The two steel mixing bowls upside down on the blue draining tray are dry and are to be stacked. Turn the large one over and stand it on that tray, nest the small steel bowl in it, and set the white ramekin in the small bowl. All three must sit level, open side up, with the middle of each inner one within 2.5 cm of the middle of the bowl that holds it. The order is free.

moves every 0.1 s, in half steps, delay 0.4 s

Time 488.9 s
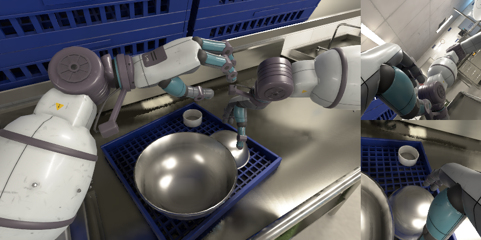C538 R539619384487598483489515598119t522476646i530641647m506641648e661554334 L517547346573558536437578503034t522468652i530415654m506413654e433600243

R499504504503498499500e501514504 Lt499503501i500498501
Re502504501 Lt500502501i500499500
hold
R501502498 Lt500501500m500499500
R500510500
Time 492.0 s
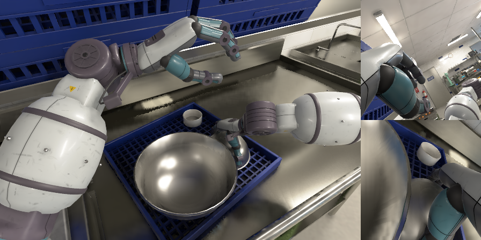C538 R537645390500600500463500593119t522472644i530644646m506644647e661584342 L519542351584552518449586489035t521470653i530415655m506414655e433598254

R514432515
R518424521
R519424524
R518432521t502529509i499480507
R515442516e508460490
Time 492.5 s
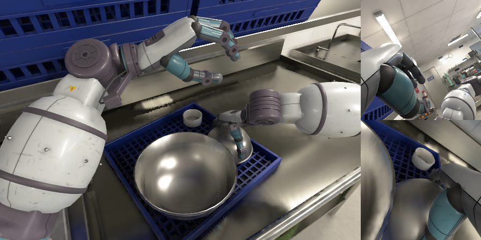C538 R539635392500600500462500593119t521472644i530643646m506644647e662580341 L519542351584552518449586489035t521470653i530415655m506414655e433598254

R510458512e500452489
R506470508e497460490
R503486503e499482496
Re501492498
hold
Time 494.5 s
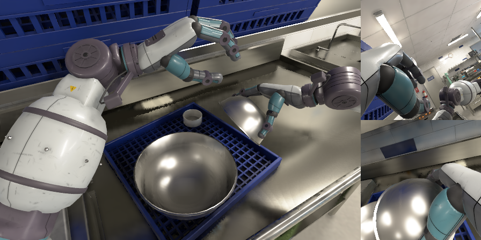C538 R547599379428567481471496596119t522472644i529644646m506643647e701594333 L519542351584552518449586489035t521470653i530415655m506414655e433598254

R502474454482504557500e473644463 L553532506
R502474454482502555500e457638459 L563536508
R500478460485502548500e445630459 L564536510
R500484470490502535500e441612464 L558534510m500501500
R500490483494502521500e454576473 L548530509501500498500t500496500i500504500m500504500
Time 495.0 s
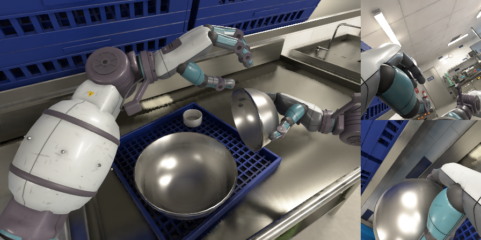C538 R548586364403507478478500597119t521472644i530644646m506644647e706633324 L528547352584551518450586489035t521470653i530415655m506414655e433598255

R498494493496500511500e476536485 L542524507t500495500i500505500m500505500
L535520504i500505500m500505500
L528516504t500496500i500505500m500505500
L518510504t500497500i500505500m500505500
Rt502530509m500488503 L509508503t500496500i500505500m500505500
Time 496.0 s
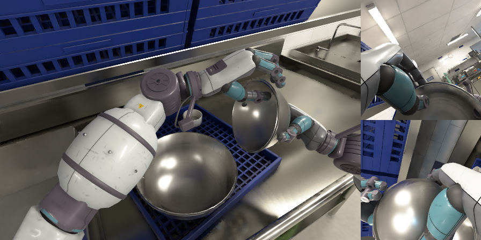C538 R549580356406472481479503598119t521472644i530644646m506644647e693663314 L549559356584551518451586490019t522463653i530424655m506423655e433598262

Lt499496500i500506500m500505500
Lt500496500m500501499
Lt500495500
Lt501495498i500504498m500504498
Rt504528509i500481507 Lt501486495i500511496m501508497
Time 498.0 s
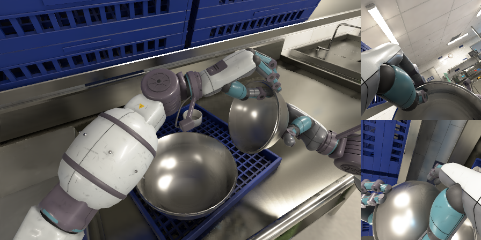C538 R549580356406473481479503598119t521458632i530657633m506657635e693663314 L549559356584551518451586490000t522453653i530437654m506435654e433598262

hold
R502500501
R504502501
R516506503
R532510505
R552514510
R569518514 L501500498499500502500
R578524519 L497504497500502506500
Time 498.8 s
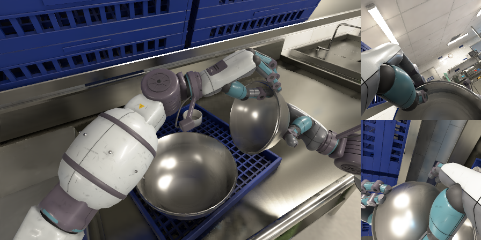C538 R549580356406473481479503598119t521456630i530660631m506661631e693663314 L549559356584550518451586490000t522453653i530437654m506435654e433598262

R580528524 L491508495499504515500e500506511
R580534533499502497500 L484516492499506525500
R579536541498502495500 L478524490498506535500
R577538545496502494500 L473532486497508544500t502482493i499511495e503492527
R574536543495502496500e583406475 L470534483497510550500t502483494i499510496e504498537
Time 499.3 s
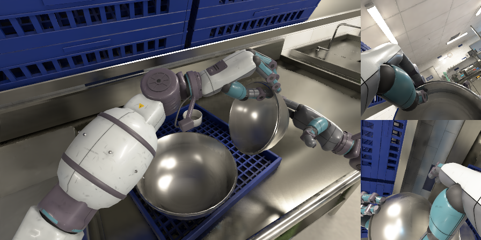C538 R564585360406473481479503598119t521456630i530660631m506661631e710659308 L549560356584552517449585490000t522453653i530437654m506435654e433598262

R560534540495502496500e567408479 L467536486498510552500t502482493i499511495
R546524531498502495500e548422485 L467536486498510552500t502479492i499513494m500506497e507492551
R531516520e529448491 L468538482496512554500t502477491i499515494m500507497e510496557
R516508510e516470497 L470538483498512554500t503475490i500515493e511492557
R507504505e506486500 L470540483498510554500
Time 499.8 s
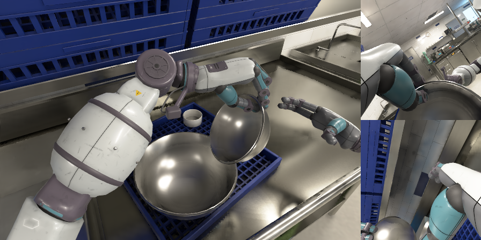C538 R585595370405475484481507598119t521456630i529660631m506661631e735642299 L542568352562577511423563493000t522453653i530437654m506435654e433597267

Re503496499 L470540483498510554500
R500498500 L472540484496512552500
L474542484497510550500
L477548487498508542500
L479552493499508533500
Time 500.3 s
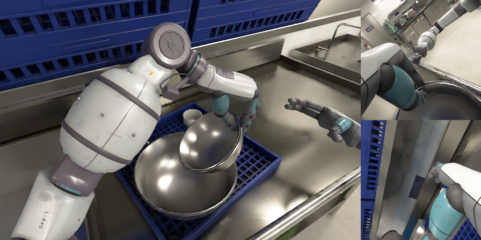C538 R593599376404476485482509598119t521456630i529660631m506661631e742630297 L531581347520598505402520500000t522453653i531437654m506436654e435595279

L482556498498506523500t502478492i497512495m500506497
L485560505t501481493i497510496m500505498
L489558507501502504500t501482494i498509496
L489550507i499511496m501504498
L494538506
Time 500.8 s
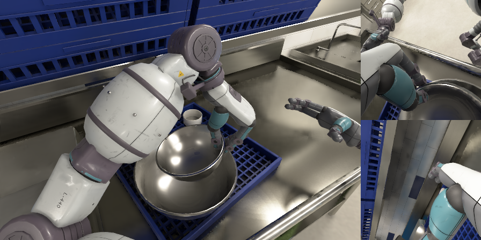C538 R593599376404477485482509598119t521456630i529660631m506661631e742629297 L523592344483598503402483508000t522454653i532437654m506435654e437594287

L497526503i499510496
L499514502500500500500
hold
hold
hold
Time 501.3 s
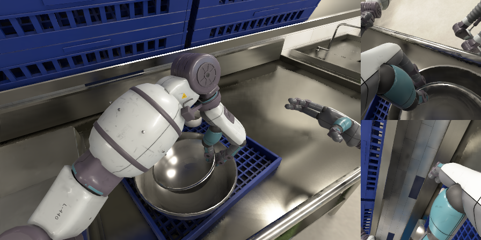C538 R593599376404477485482509598119t521456630i529660631m506661631e742629297 L519608346475597503404475510000t522454653i530436654m506435655e436595281

hold
L499506502
L499514504500500500500
L497526508499500497500
L497536509500500494500
L496544511500500489500
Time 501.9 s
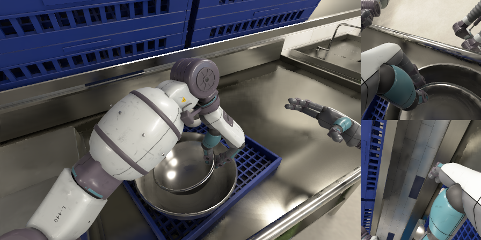C538 R593599376404477485482509598119t521456630i529660631m506661631e742629297 L519610346476597503404475510000t521454653i529437654m506435655e435595280

L497546509498500487500e493514472
L495544507498500482500t502480493i500511496e492522468
L494540504497500478500t502481493i500510496
L493538502499500474500t502480493i499511496
L494536500499500474500t501482494i499510496
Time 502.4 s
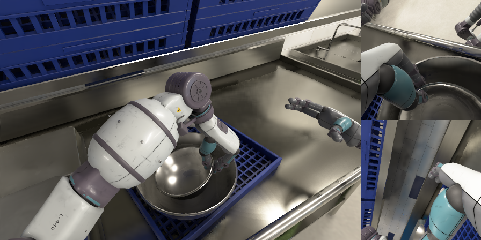C538 R593599376404477485482509598119t521456630i529660631m506661631e742629297 L518620348482598502402482510000t521454653i529437654m506435655e434596276

L494530500498500476500t501482493i499511495m500506497
L496526501499500480500t501488495i500509496m500504498
L496520501499500485500t500496499i500503499m500502499
L496514501499500491500t500501500i500501500m501500500
L498506499499500496500t500501501i499500500m501500500
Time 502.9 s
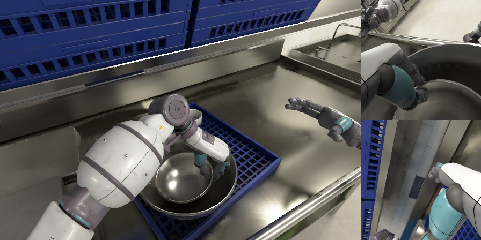C538 R593599376404477485482509598119t521456630i529660631m506661631e742629296 L518631349504600500401504510000t521452653i530436655m506435655e433601266

L500502500t500501500i499500499m500500499
Lt500501500i500499499m500499499
L497500501t501503499i500497499m500497499
Lt501507500i500491500m500491500
Lt500511500i500487500m500488500
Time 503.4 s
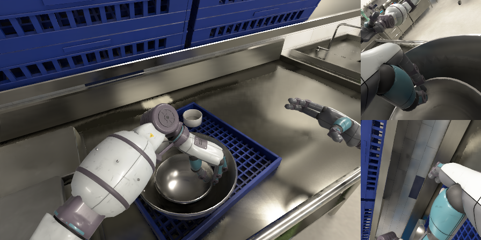C538 R593599376404477485482509598119t521456630i529660631m506661631e742629296 L517634349514599499402514510000t521454653i530434655m506433655e433603261

Lt500507501i500490500m500492500
Lt500503500i500496500
Lt500499500m500498500
Lt500498500
hold
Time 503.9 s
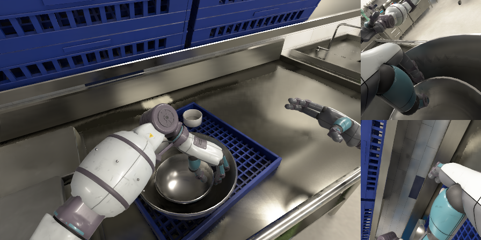C538 R593599376404477485482509598119t521456630i529660631m506661631e742629296 L517634349514599499402514510018t521462653i530424654m506424654e433603261

L503496499
L504492499
L504484499
L506474500
L506460500
L504450499t500502500i500498500m499496501
L500438500t500506500i500494500m500494500
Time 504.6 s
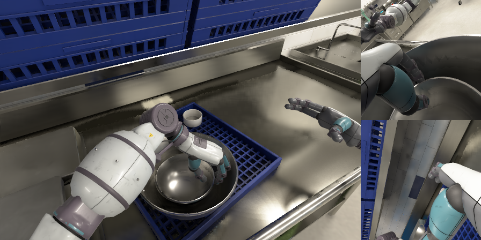C538 R592599376404477485482509598119t521456630i529660631m506661631e742629296 L517633349514599499402514510020t521462653i530422654m506422654e433603261

Re502500501 L499430504t500509500i500491500m500492500e501490522
L502430513502498501500t500511500i500489500m500491500
L508436524504498501500t500512500i500489500m500490500
L517448540508496503500t500512500i500489500m500489500
L525462554512494502500t500512500i500489500m500489500
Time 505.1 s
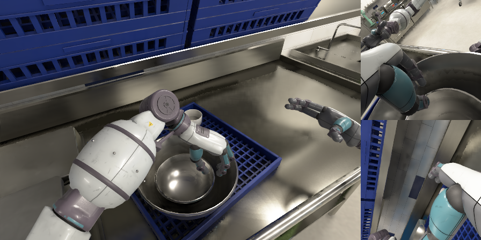C538 R593599376404477485482509598119t521456630i529660631m506661631e742629296 L518621349514599499402514511025t521464653i530420654m505418655e433603265

L532474565516492502500t500512500i500489500m500488500
L536484570519490500500t500512500i500488500m500489500
L540496572522490499500t500512500i500488500m500489500
L538504573523488495500t500511500i500489500m500489500
L535514574524486492500t500511500i500489500m500488500
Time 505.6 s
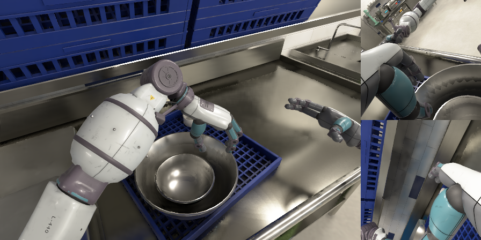C538 R592599376404477485482509598119t521456630i529660631m506661631e742629297 L521606358512599505401512508058t521481653i530403654m506403655e435599276

L529522572523486489500t500510500i500490500m500490500
L521532571522486485500
L510540572519486481500i500497500
L496544571512488479500
L484548569507490479500
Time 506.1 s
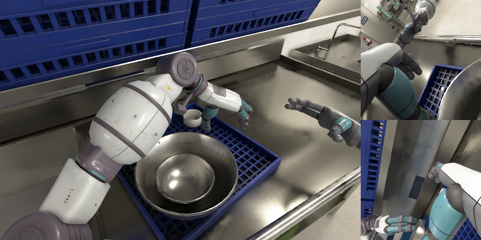C538 R593599376404477485482509598119t521456630i529660631m506661631e742629297 L531605379513596524401513500093t521499653i530385655m506385655e437597287

L471548568502492482500
L461544569495496485500
L452540568489498490500
L450536567484498497500
L450532567479500505500
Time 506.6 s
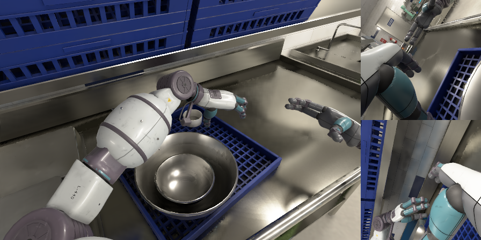C538 R593599376404477485482509598119t521456630i529660631m506661631e742629297 L533614399524589538405529491106t521505653i530378655m506379655e437598288

L454530569476504513500
Re500500500 L457528572476504521500e544486592
L462526571475504529500
L470526561475506534500
L479518552480506533500
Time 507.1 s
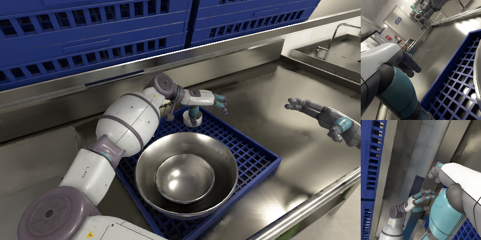C538 R592599376404477485482509598119t521456630i529660631m506661631e742629297 L521625417530592527407534485106t521505653i530379655m506379655e441596299

L487512536486504527500
L494506521491502518500
L497502509496500511500
hold
hold
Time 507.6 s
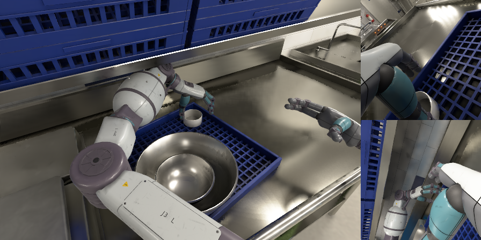C538 R592599376404477485482509598119t521456630i529660631m506661631e742629297 L511632433509600504401509486106t521505653i530379655m506379655e455591324

L500500500
hold
L499502504
L497504509
L495508513
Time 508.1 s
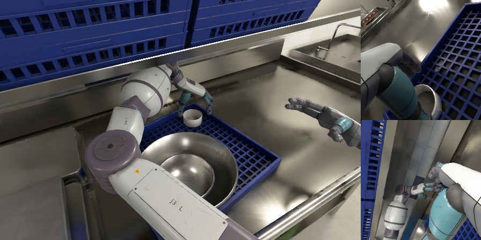C538 R593599376404477485482509598119t521456630i529660631m506661631e742629297 L509633436500600500401500487106t521505653i530379655m506379655e459590330

L492512516
L490516517
L492520516
L496524511
L498524506e502514501
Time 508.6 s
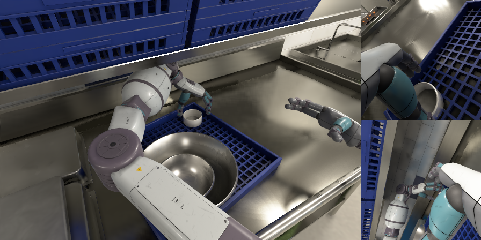C538 R593599376404477485482509598119t521456630i529660631m506661631e742629297 L508634438500600500401500487106t521505653i530379655m506379655e460590331

L499520502
L498518499t500499500i500502500m500501500
L500512500t500495500i500505500m500505500
Lt500492500i500509500m500508500
Lt500490500i500510500m500511500
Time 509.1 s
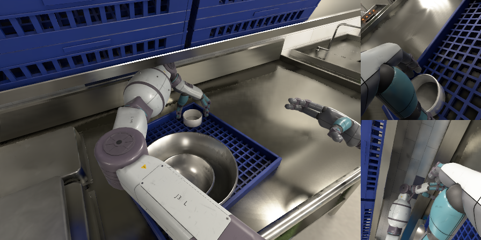C538 R593599376404477485482509598119t521456630i529660631m506661631e742629297 L507640441500600500401500486106t521505653i530379655m506379655e462591333

Lt500489500i500511500m500511500
L498500499t500489500i500511500m500511500
Lt500489500i500498500m500511500
L500500500t500501500i500501500m500502500
Lt501491500i500507500m500502499
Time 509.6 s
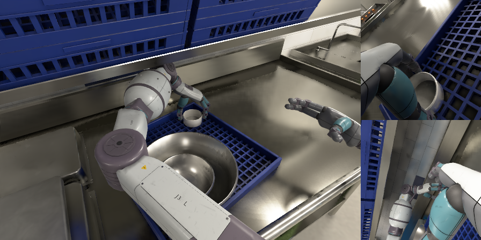C538 R593599376404477485482509598119t521456630i529660631m506661631e742629297 L507642441500600500401500487087t521496653i530389655m506389655e462592333

Lt501481500i500515500m500505499
Lt501472498i500518499m500508498
hold
Lt501472498i500518499m500510499
hold
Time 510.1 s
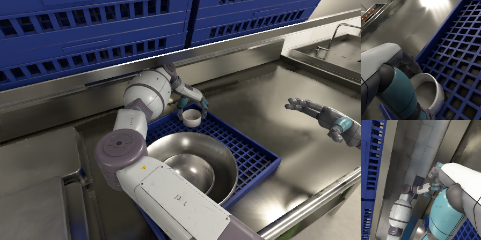C538 R593599376404477485482509598119t521456630i529660631m506661631e742629297 L507642441500600500401500486079t521493653i530392655m506395655e462592333

hold
L500494500
L501488498501500498500
L504482489504498495500
L506476477507496492500
L509470463514492484500
L514468450521486478500
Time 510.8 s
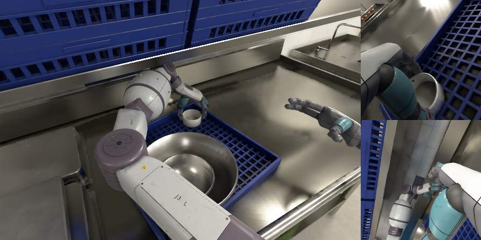C538 R593599376404477485482509598119t521456630i529660631m506661631e742629297 L507642441500600500401500486077t521492654i530393655m506395655e462592333

L518466436527482473500
L526462428528480470500
L528458427525480471500
L529454432522480474500
L527448435518480479500
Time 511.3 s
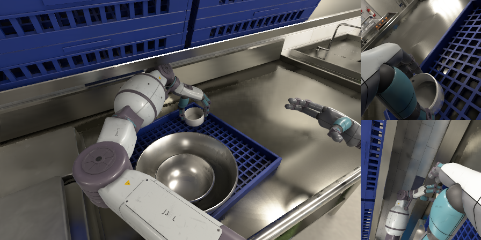C538 R593599376404477485482509598119t521456630i529660631m506661631e742629297 L510635434510599511403512481077t521492654i530393655m505395655e452593320

L524444439514482484500
L520440439508484488500
L513440439503486492500
L507440439497486497500
L499444438491488501500
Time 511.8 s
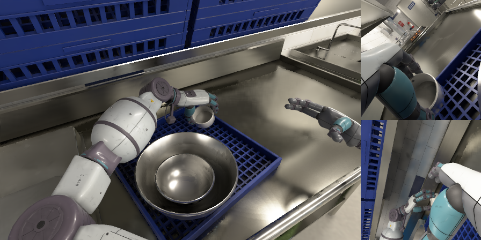C538 R592599376404477485482509598119t521456630i529660631m506661631e742629297 L518623417526590536413538468077t521492654i530393655m506395655e438598290

L489450436487490506500
L483456434484492509500
L475466434481494512500
L469478432478494513500
L464488430478496513500
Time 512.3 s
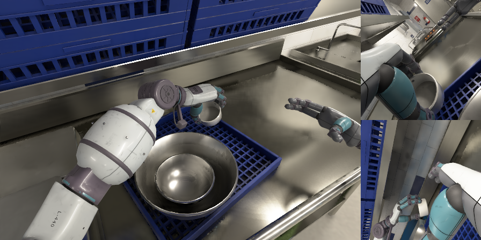C538 R593599376404477485482509598119t521456630i529660631m506661631e742629297 L521607400525588541421542456077t521492654i530393655m506395655e434600274

Re500502500 L464496430478496513500e497498471
L463506432477498511500e497496467
L461514431477498511500
L461520431480498510500t503472498i499518499
L465526432482498508500
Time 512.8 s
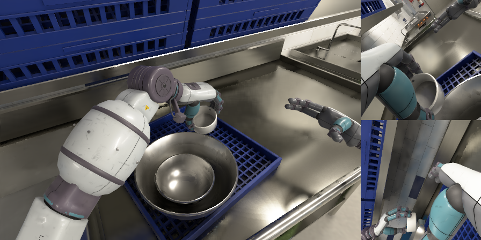C538 R593599376404477485482509598119t521456630i529660631m506661631e742629297 L513600381513596526420525445077t521492654i530393655m506395655e433601267

L468532435485498507500
L471536443485498505500
L478540456489500502500e502502448
L484544469491500501500
L492544482
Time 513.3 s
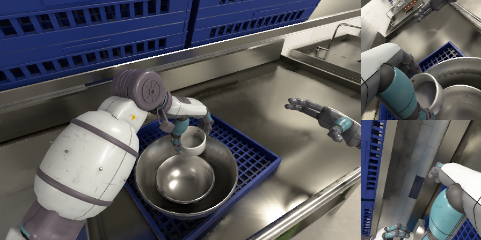C538 R593599376404477485482509598119t521456630i529660631m506661631e742629297 L503604361503600509421508440077t521492654i530393655m505395655e433603255

L496538492497500501500
L501528498
L500516500
L500508500t501472497m501509498
hold
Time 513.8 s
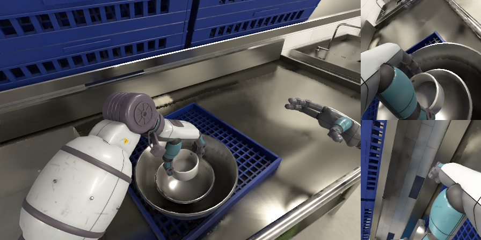C538 R593599376404477485482509598119t521456630i529660631m506661631e742629297 L498614350501600501421501439077t522492654i530393655m505395655e433605242

hold
hold
L500504500
L502512501
L503522503
